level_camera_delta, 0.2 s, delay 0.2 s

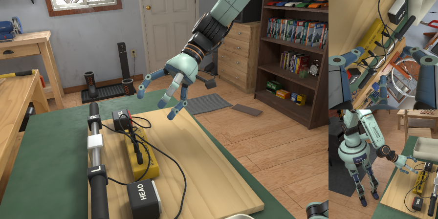R -37 277 587, -61 63 -48, -55 -77 -31, 99, tips 0 -57 147, 50 29 146, -50 29 147. Base. Camera 440, -3 45 89, 100 8 0

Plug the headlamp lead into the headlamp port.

R538447522500499499501t500500500i501500500m499500500 B500500500
